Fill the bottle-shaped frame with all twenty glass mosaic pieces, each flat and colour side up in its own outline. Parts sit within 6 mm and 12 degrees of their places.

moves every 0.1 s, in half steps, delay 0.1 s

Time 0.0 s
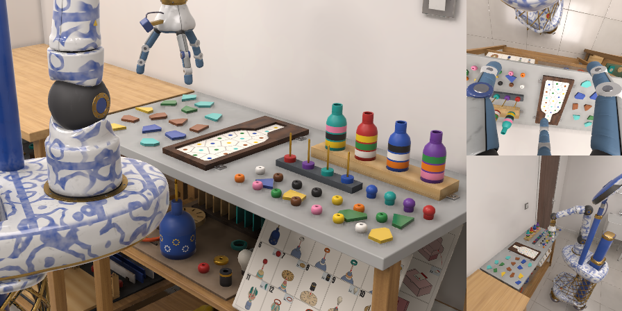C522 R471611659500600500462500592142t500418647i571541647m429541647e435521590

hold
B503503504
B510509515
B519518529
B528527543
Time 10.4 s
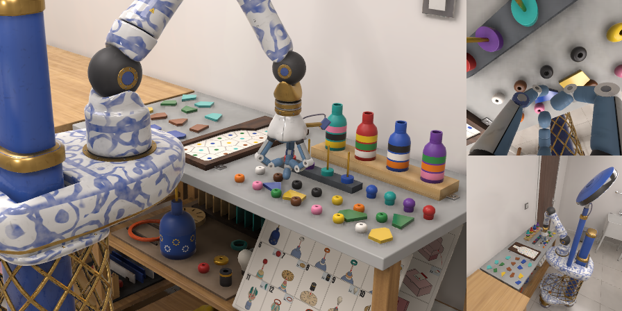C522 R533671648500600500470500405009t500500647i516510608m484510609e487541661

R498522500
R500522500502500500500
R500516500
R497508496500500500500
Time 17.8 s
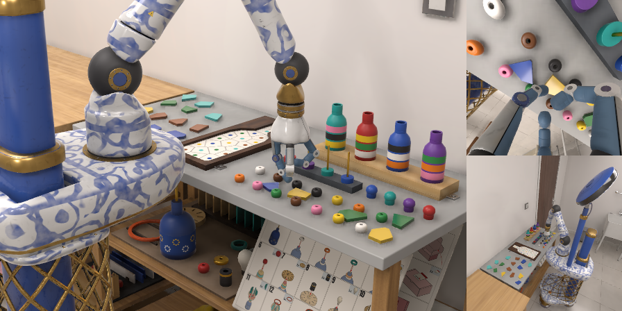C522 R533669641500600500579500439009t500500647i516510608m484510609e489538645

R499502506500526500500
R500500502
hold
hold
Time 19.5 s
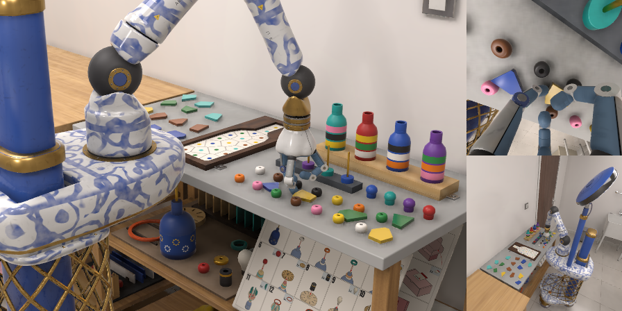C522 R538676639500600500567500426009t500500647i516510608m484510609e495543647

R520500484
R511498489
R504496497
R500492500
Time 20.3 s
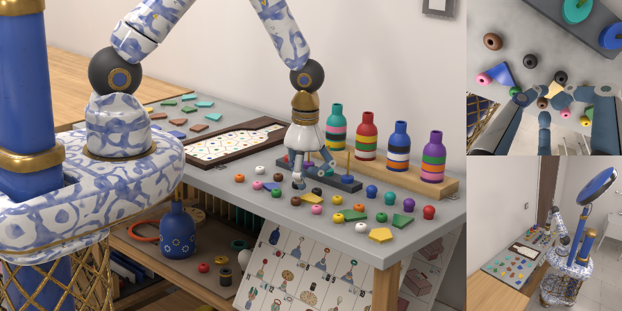C522 R541670636500600500567500426009t500500647i516510608m484510609e495542646

R500478500
hold
hold
hold
R507500493
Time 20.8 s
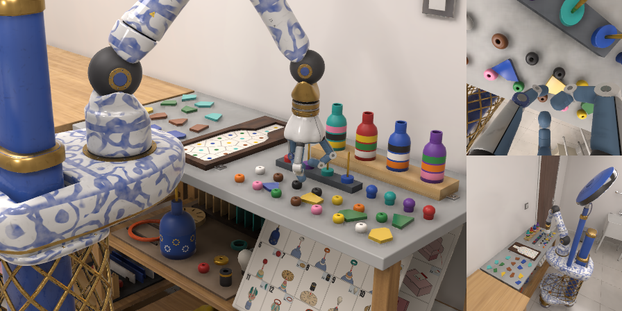C522 R541667636500600500567500426009t500500647i516510608m484510609e492540646

R518502482
R544506459
R568508440500500498500
R578512427
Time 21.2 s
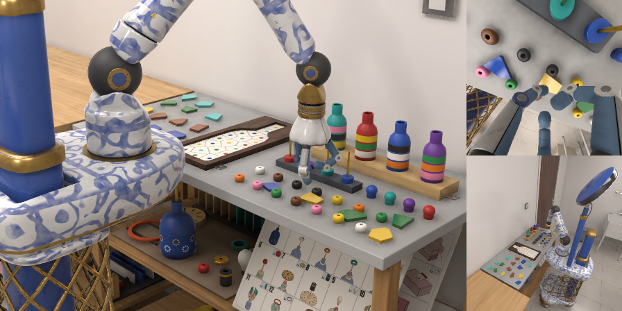C522 R546667632499600500567500426009t500500647i516510608m484510609e495542644

R576512429
R553508450
R530504474
R511500489
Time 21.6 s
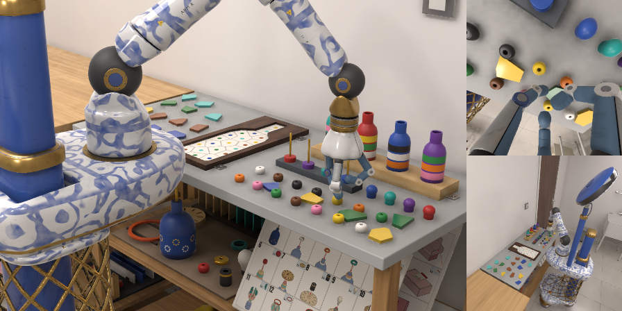C522 R560670618499600500567501426009t500500647i516510608m484510609e504550637

hold
hold
hold
R500504502
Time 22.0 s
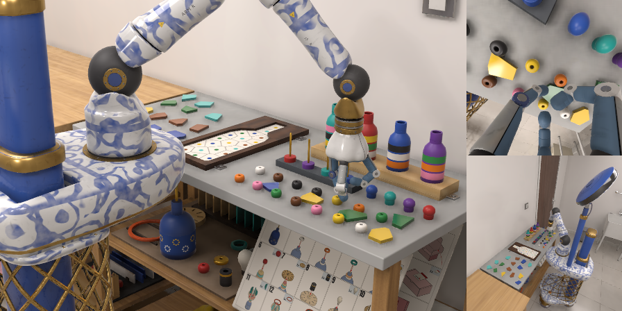C522 R562670617500600500567500426009t500500647i516510608m484510609e505551636

R500512502
R500518502
R500522500
R500520500
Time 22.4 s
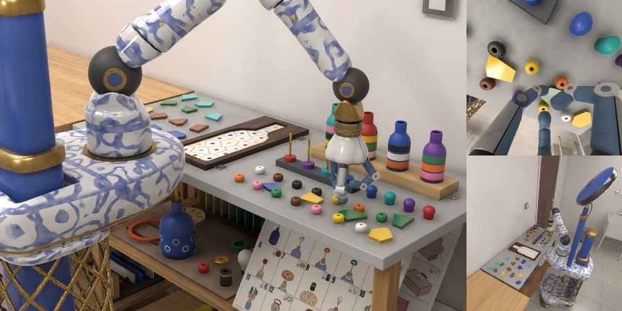C522 R562672617500600500567500426009t500500647i516510608m484510609e506552636

R500514500
R502506498
R507502495
R511500493
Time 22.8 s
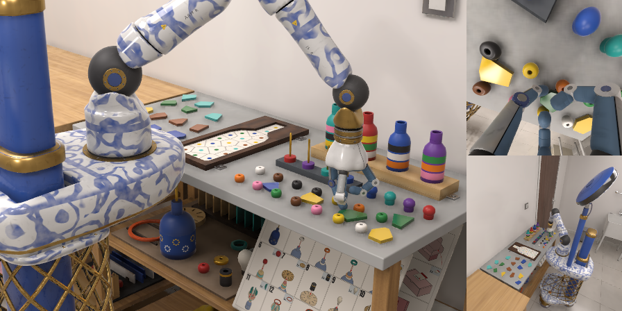C522 R562675617500600500567500426009t500500647i516510608m484510609e508554636

R515500492
R513500492
R509498493
R502496498
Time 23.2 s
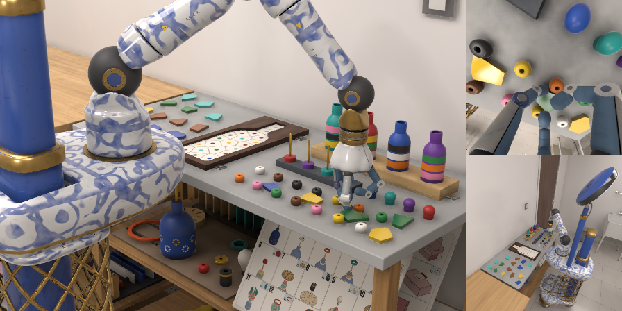C522 R564675615500600500567500426009t500500647i516510608m484510609e509556635

R498492502
R498478502
R498466500
R498462500
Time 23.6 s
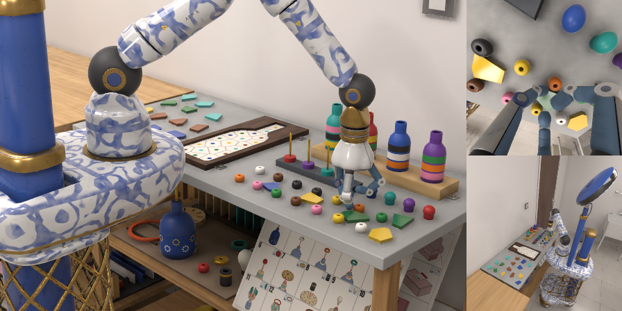C522 R565673615500600500567500426009t500500647i516510608m484510609e508555635

R500464500
R500478500
hold
hold
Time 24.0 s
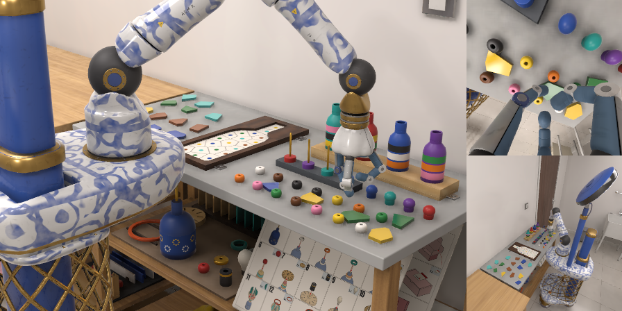C522 R564666615500600500567500426009t500500647i516510608m484510609e505551636

hold
R500500498500490500500
R501500494500476500500
R500500486500448500500
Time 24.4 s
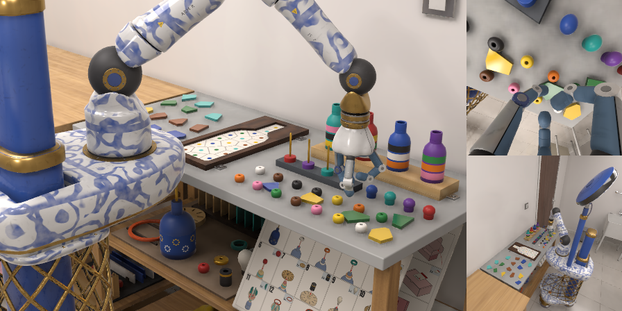C522 R564666615500600500571500430009t500500647i516510608m484510609e505551635

R499500478500422500500
R499498474500402500500
R498500471500394500500
R498502469500390500500
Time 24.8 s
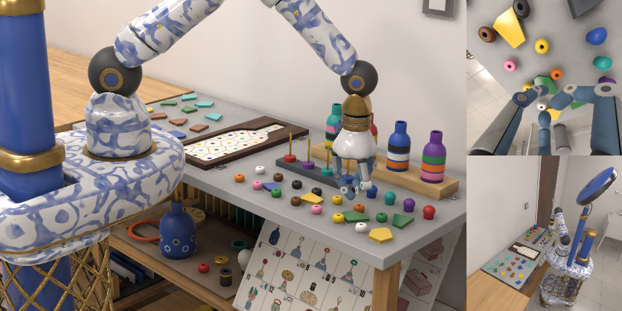C522 R564666610500600500599500483009t500500647i516510608m484510609e505551629

R498504469500388500500
R498508471500388500500
R498510471500390500500
R500510472500396500500
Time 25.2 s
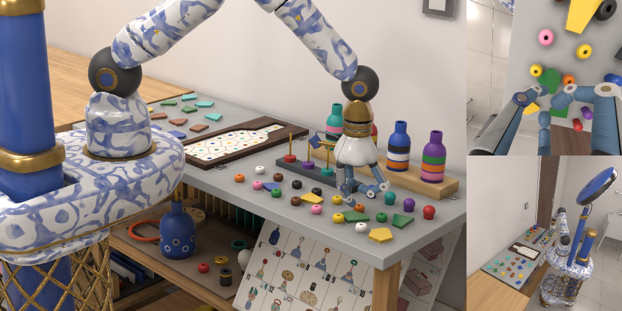C522 R564668604500600500579500561009t500500647i516510608m484510609e504551618

R499510476500408500500
R500508484500436500500
R499504492500464500500
hold
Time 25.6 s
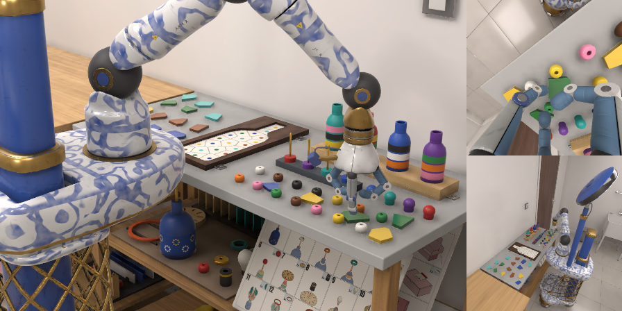C522 R564669599500600500533500594009t500500647i516510608m484510609e503553610

R498500500500496500500
R500500500
hold
hold
R498504498502502498500
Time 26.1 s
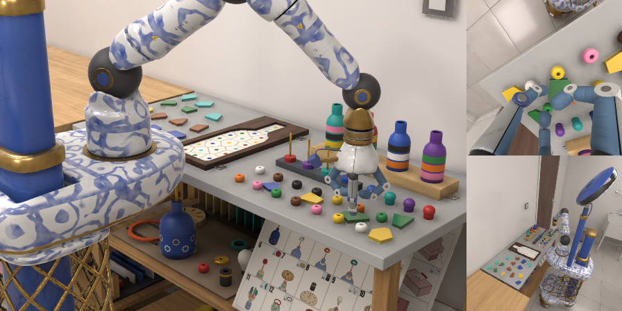C522 R564670599500600500529500596009t500500647i516510608m484510609e503553609

R496512498
R498520498
R500522500
R500520500
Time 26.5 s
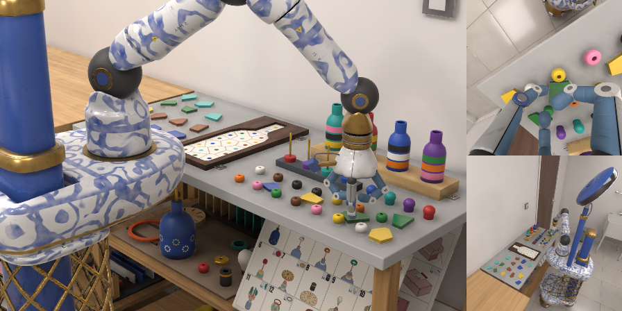C522 R563672599500600501530499595009t500500647i516510608m484510609e504554608

R498516502
R498508504
R495500507
R493498509
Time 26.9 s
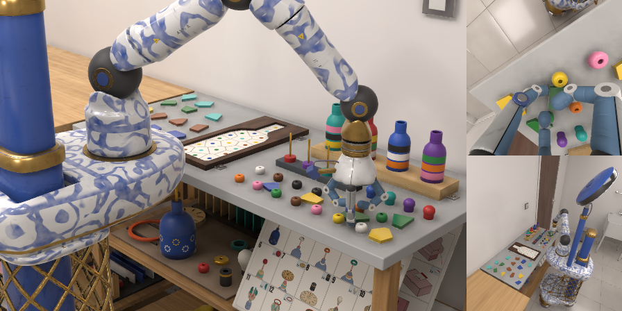C522 R563676599500600501530499595009t500500647i516510608m484510609e505556608

R495498509
R498498504
R500492498
R500480498
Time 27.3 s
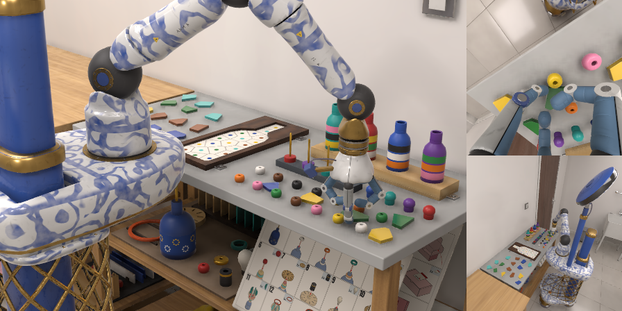C522 R562675601501600501530499595009t500500647i516510608m484510609e504555609

R500466500
R500462500
R500464498
R500478498
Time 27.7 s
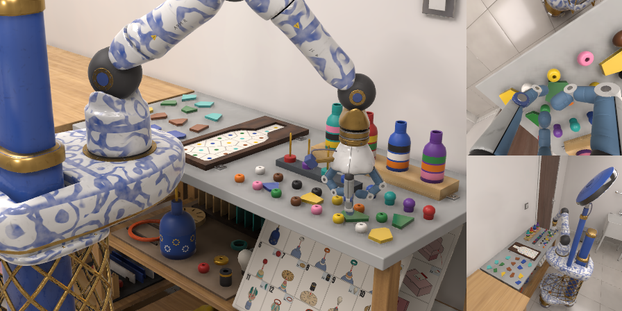C522 R562669600501600501530499595009t500500647i516510608m484510609e502552609

R500492500
hold
hold
R502500500500508500500
R508500503500522502500
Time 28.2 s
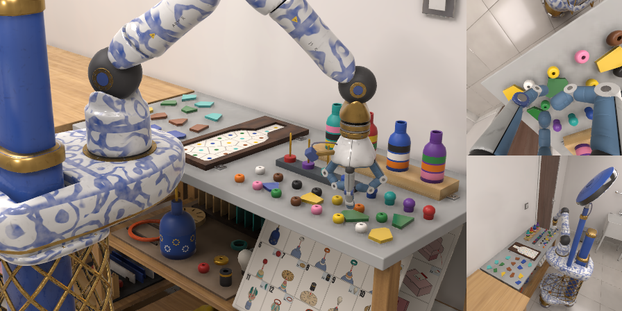C522 R562666600501600501530499595009t500500647i516510608m484510609e501550609

R517500506500548502500
R527500510500574500500
R535498513500594500500
R539498513500604500500
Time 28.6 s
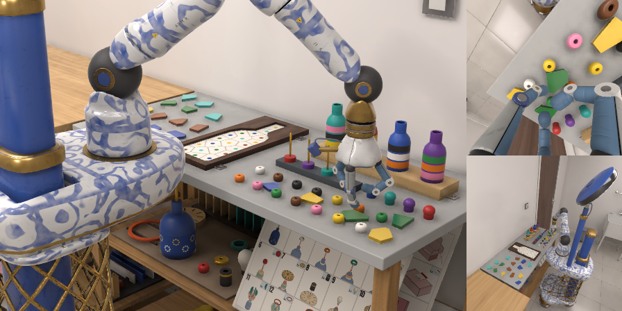C522 R565666601500600500560500580009t500500647i516510608m484510609e503552613

R539500513500606502500
R539500513500608502500
R539500513498606500500
R539500513498608500500
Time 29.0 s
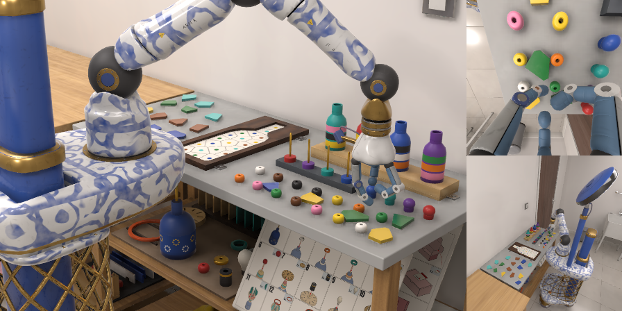C522 R574666604499600501599501514009t500500647i516510608m484510609e509557621

R539502513500608500500
R539506513500606500500
R539510513498606500500
R539510513498606500500
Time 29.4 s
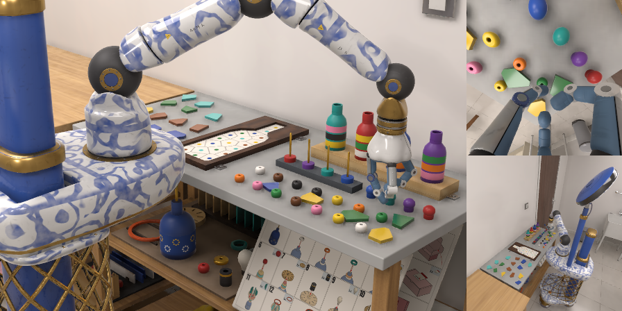C522 R582667607499600500579501439009t500500647i516510608m484510609e514565628

R535510513500598500500
R531510510500588500500
R521506507498562500500
R512504504498532498500
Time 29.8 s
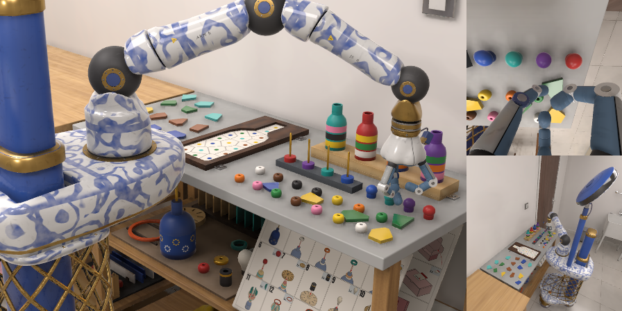C522 R590669609499600500519500402009t500500647i516510608m484510609e519575633

R504502501500512498500
hold
hold
R500498500500500500500
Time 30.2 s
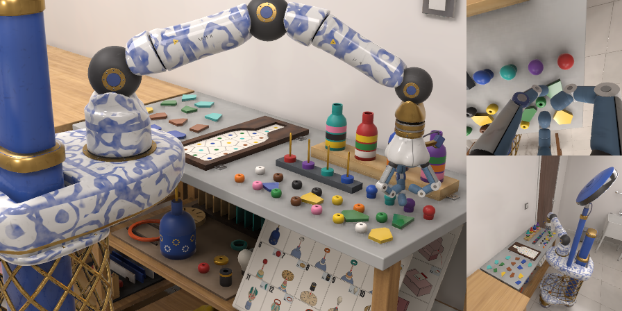C522 R591670610500600500504500400009t500500647i516510608m484510609e520576633

hold
hold
R498498502
R498496504
R497496510
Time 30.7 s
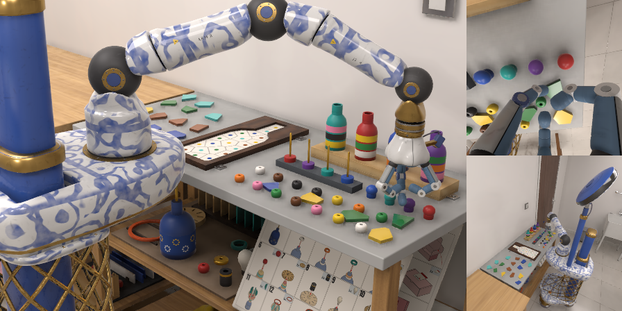C522 R591669610500600500504500400009t500500647i516510608m484510609e519576634

R496498512
R497500510
R497502506
hold
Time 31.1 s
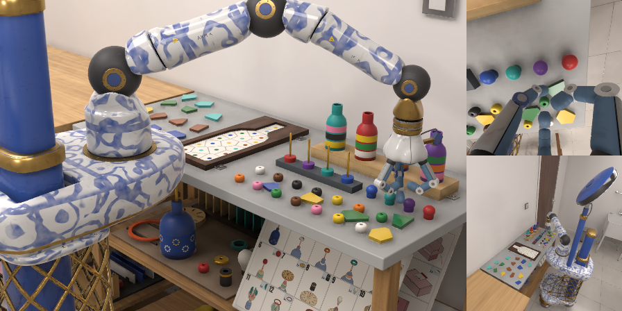C522 R591669612500600500504500400009t500500647i516510608m484510609e519575635

R500500502
hold
hold
R500506500500500498500
R500512500
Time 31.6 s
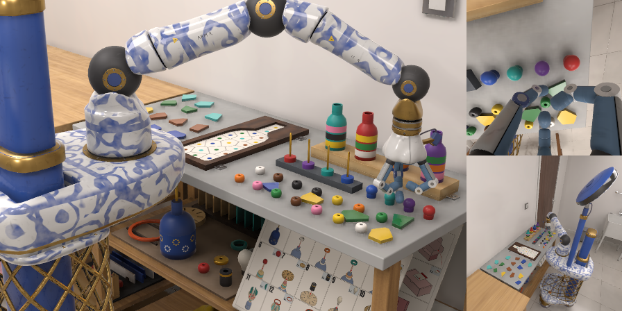C522 R591669612500600500504500400009t500500647i516510608m484510609e519575635

R500520500
R500524500
R500522500
R500514500
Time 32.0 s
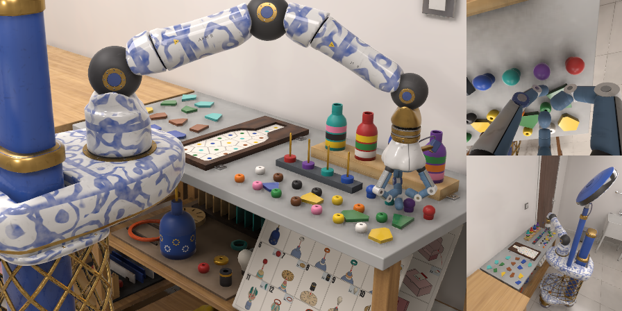C522 R591674612500600500504500400009t500500647i516510608m484510609e520577635

R496508498
R493502495
R487498490
R483498488
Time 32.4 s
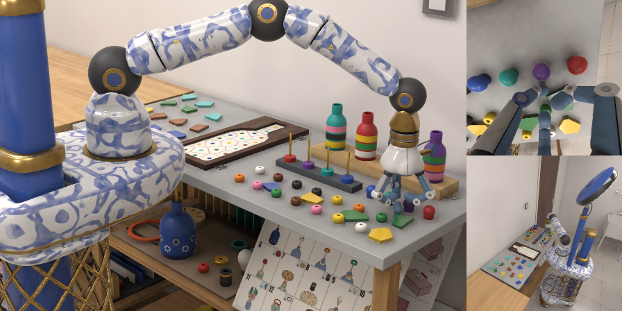C522 R590675612500600500504500400009t500500647i516510608m484510609e520577635

R485500488
R491500493
R496496498
R502492500
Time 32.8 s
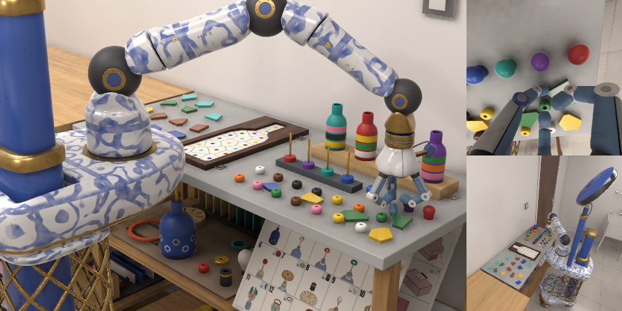C522 R587675610500600500504500400009t500500647i516510608m484510609e519574634

R502480502
R502466502
R500460500
R500464500
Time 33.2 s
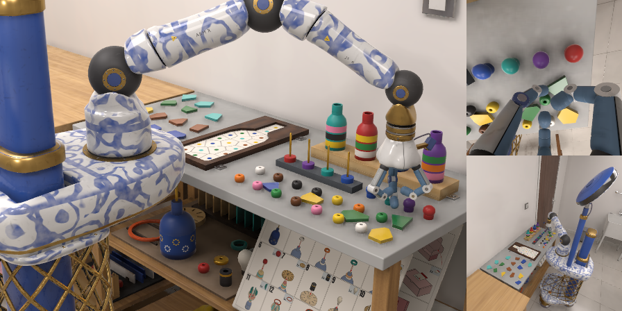C522 R587670610501600500504500400009t500500647i516510608m484510609e518572635

R500478500
hold
hold
hold
R500500498500504500500
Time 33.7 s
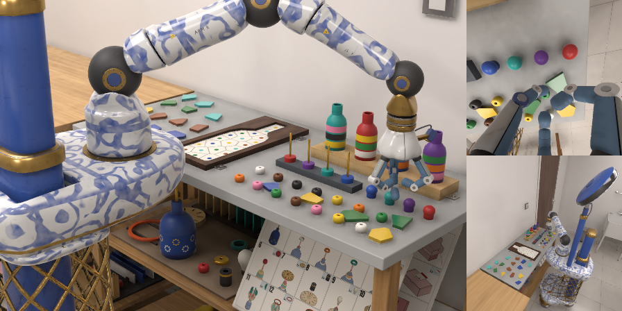C522 R587666610500600500504500400009t500500647i516510608m484510609e517570635

R504500497500516500500
R509500491500540500500
R516502488500562500500
R520504482500580500500
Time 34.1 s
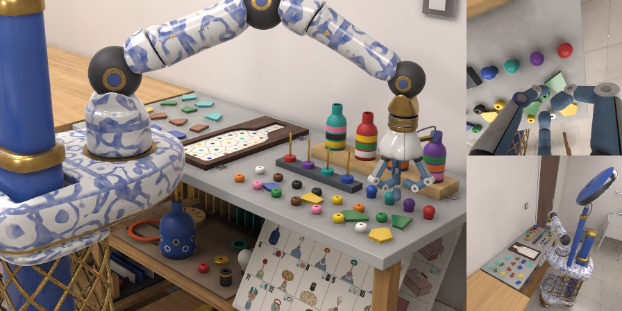C522 R588666609500600500489500401009t500500647i516510608m484510609e518571635

R525506479500592500500
R527508479500598500500
R525510479500598500500
R522510483500590500500
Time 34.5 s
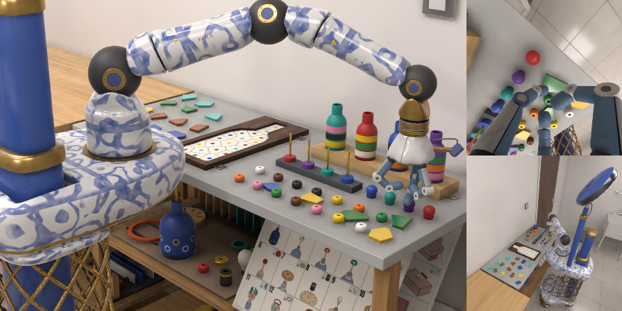C522 R593667605500600500431500427009t500500647i516510608m484510609e521580633

R518508484500576500500
R511506489500550500500
R507502495500526500500
R502500498
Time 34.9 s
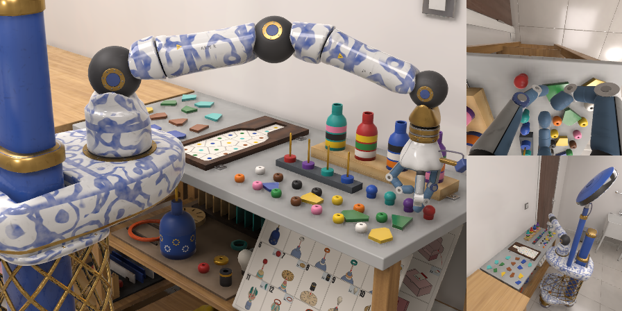C522 R597669601500600500404500474009t500500647i516510608m484510609e523588630

hold
hold
R500504500
R500512498500502498500
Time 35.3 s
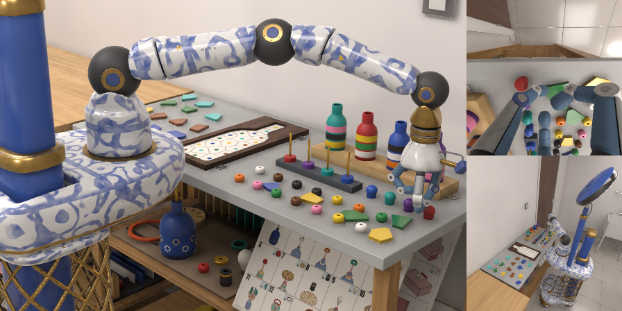C522 R597669601500600500402500478009t500500647i516510608m484510609e523588629

R500520498
R500522500
R500520500
R500516500
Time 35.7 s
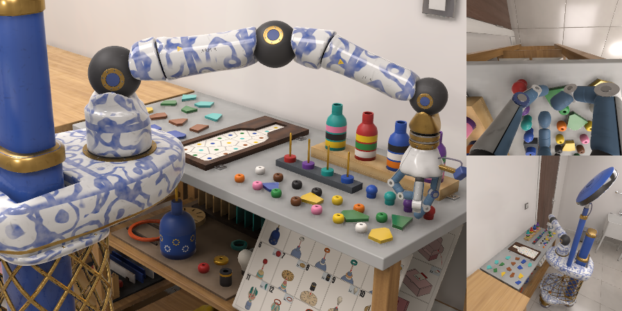C522 R597673601501600500402501479009t500500647i516510608m484510609e523590629

R496508501
R491502505
R491498507
R491498507
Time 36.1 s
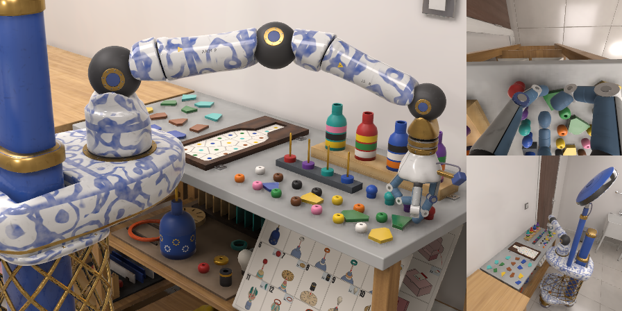C522 R597675601501600500402501479009t500500647i516510608m484510609e523590630

R496496503
R500492500
R502480498
R502466498
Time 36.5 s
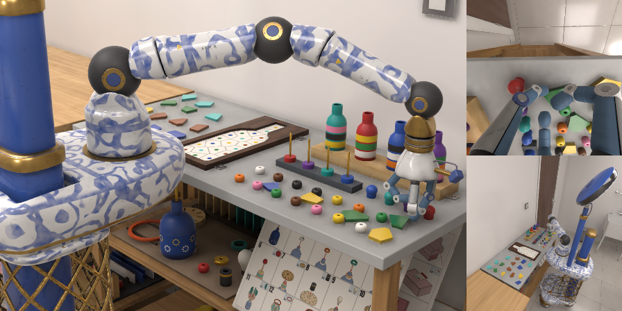C522 R596675602501600500402501479009t500500647i516510608m484510609e523588632

R500460500
R500464500
R500478500
hold
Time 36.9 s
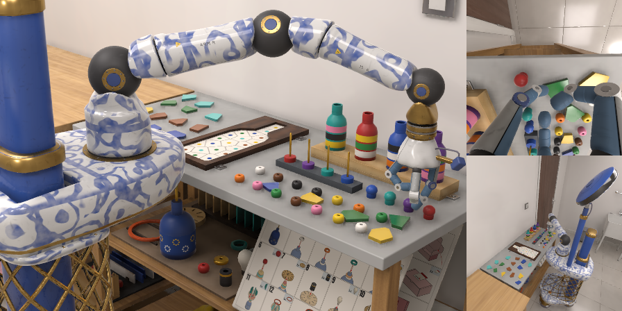C522 R596667602501600500402501479009t500500647i516510608m484510609e522584632

hold
hold
R500492500
R500484500502500502500
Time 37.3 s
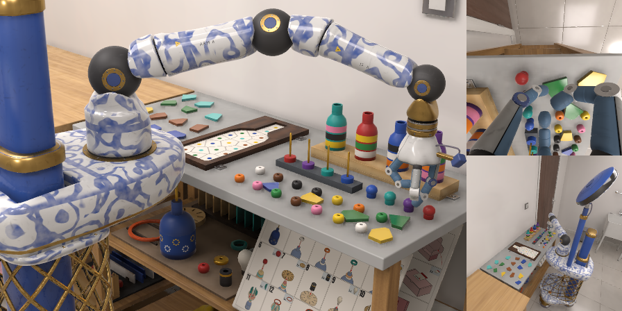C522 R596666602501600500402500479009t500500647i516510608m484510609e522584632

R500482500
R498484500
hold
hold
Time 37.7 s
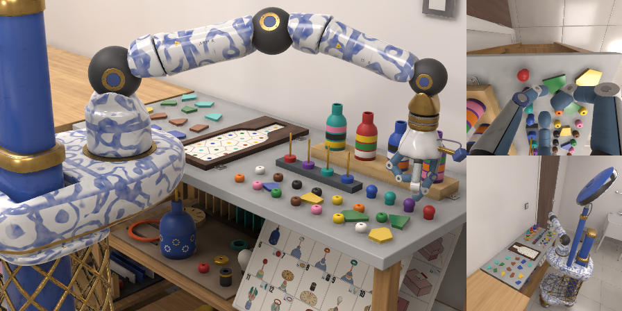C522 R596663602500600501402500479009t500500647i516510608m484510609e522583631

R500500500
hold
Ri501500500
Rt500488504i504502511m496501511
Rt500461509i518510531m482510531
Rt500436504i540523537m460523537
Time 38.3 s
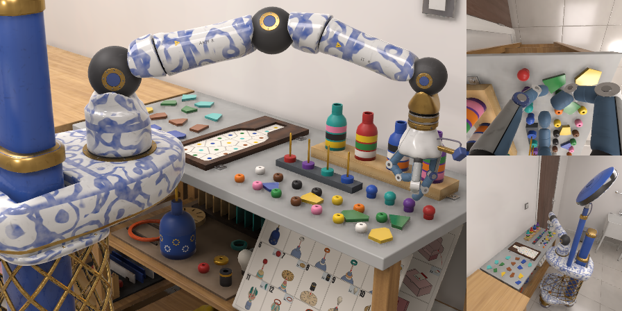C522 R596663602500600501402500479012t500497648i517510611m483510611e522583631

Rt500440498i548527525m452528525
Rt500455491i534520508m466520508
Ri519511499m481511499
Rt500490496
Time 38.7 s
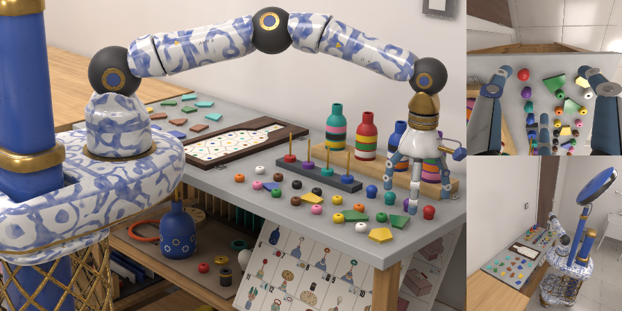C522 R596663602500600501402500479130t500428651i563537648m437537648e522583631

hold
R500498502t500504500i497498500m502499500
R495490507500496500500t500510500i492495500m508495500
R484476518500492500500t500513500i490494500m510494500
